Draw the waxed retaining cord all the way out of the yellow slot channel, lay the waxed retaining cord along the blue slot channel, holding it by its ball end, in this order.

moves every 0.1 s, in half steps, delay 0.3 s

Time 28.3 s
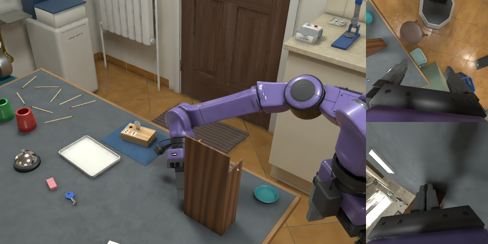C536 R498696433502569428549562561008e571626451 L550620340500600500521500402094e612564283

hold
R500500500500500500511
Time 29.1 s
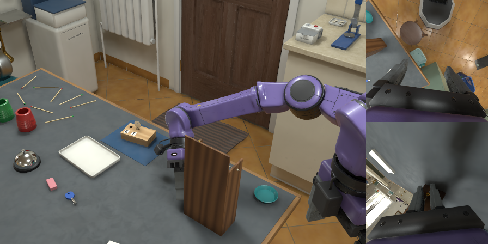C536 R497696433502569428549562561019e571627451 L550620340500600500521500402094e612564283

R487464550511514514500
R487450566516520518508
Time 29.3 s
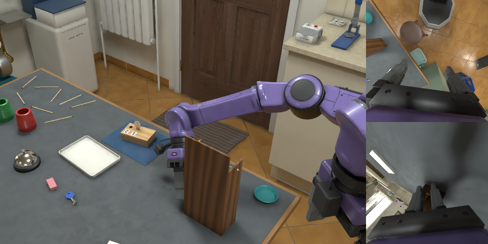C536 R497696433502570428549562561022e571626451 L550620340500600500521500402094e612564283

R492444574517522520500
R496444569516520518505e561466544
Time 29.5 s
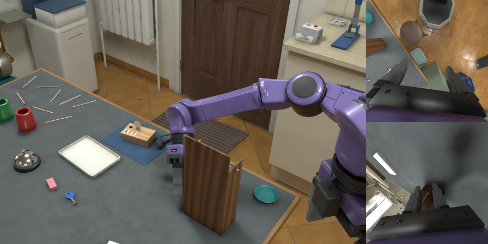C536 R496694436498572430550561561030e572625452 L550620340500600500521500402094e612564283

R499450561514516517500e555480538
R499462544510512513500e544488527
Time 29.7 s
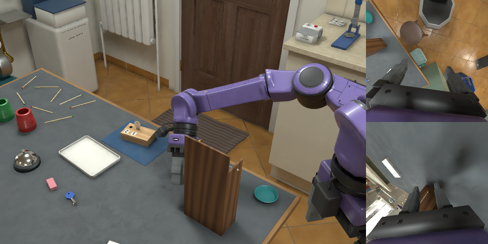C536 R495688445486575436550561561038e580620459 L550620340500600500521500402094e612564283

R499476530507508510500
R499486516504506504500
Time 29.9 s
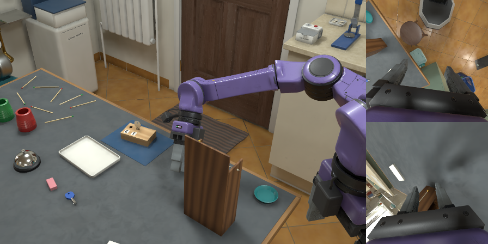C536 R495684449480577439550561561043e583619461 L550620341500600500521500402094e612564283

hold
R500496500500500500503
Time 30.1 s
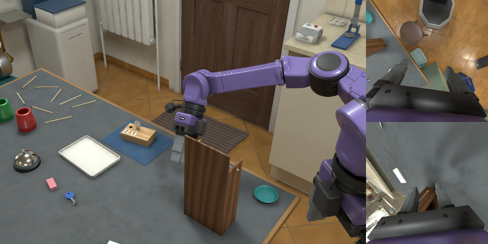C536 R495680454473578443550562561043e588618465 L550620340500600500521500402094e612564283

hold
hold
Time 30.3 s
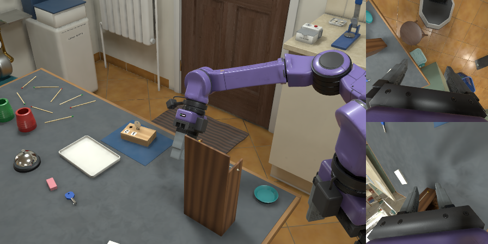C536 R495679455472578444550561561043e589618466 L550620340500600500521500402094e612564283

hold
hold
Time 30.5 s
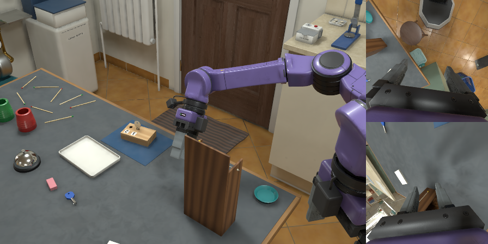C536 R495679455472578444550561561046e589617466 L550620340500600500521500402094e612564283

hold
hold
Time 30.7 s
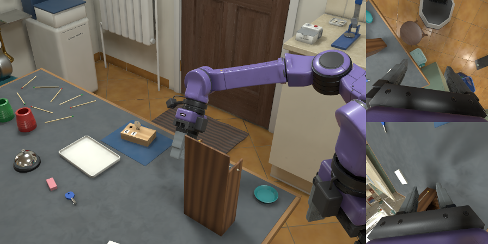C536 R495679455472578444550561561046e589617466 L550620340500600500521500402094e612564283

hold
hold
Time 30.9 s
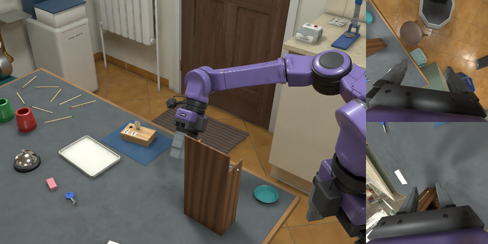C536 R495679455472578444550561561046e589617466 L550620340500600500521500402094e612564283

hold
hold
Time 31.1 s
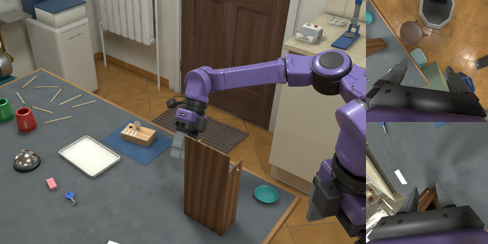C536 R495679455472578444550561561046e589617466 L550620340500600500521500402094e612564283

hold
hold
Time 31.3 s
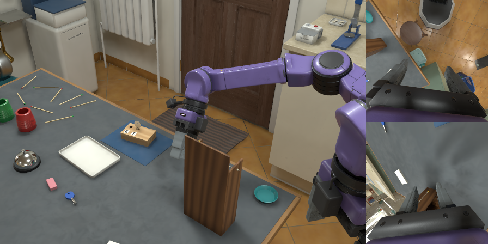C536 R495679455472578444550561561046e589617466 L550620340500600500521500402094e612564283

hold
hold
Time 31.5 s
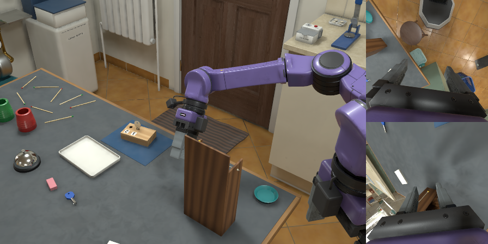C536 R495679455472578444550561561046e589617466 L550620340500600500521500402094e612564283

hold
hold
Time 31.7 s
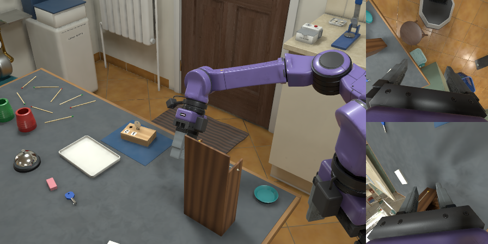C536 R495679455472578444550561561046e589617466 L550620340500600500521500402094e612564283

hold
hold
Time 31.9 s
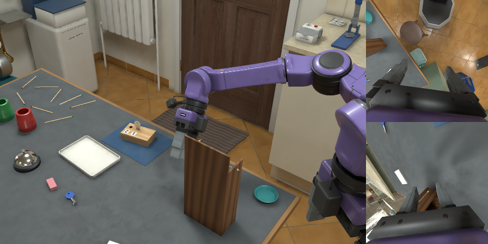C536 R495679455472578444550561561046e589617466 L550620340500600500521500402094e612564283

hold
hold
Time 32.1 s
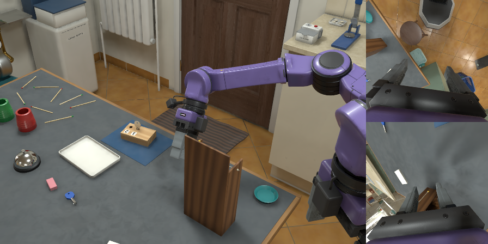C536 R495679455472578444550561561046e589617466 L550620340500600500521500402094e612564283

hold
hold
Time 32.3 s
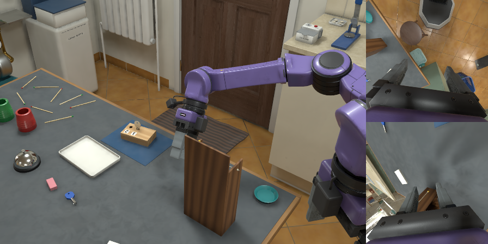C536 R495679455472578444550561561046e589617466 L550620340500600500521500402094e612564283

hold
hold
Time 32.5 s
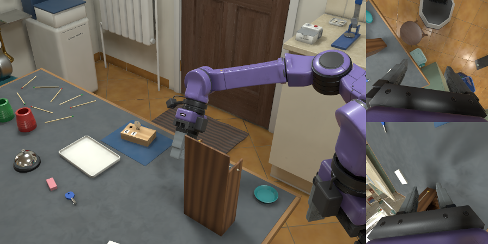C536 R495679455472578444550561561046e589617466 L550620340500600500521500402094e612564283

hold
hold
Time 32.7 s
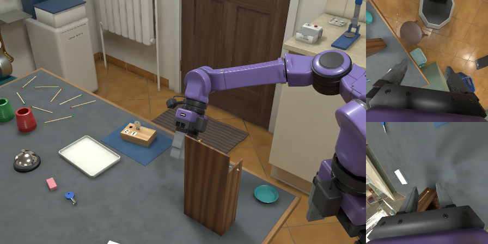C536 R495679455472578444550561561046e589617466 L550620340500600500521500402094e612564283

hold
hold
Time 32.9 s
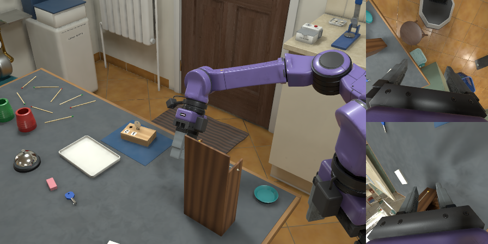C536 R495679455472578444550561561046e589617466 L550620340500600500521500402094e612564283

done
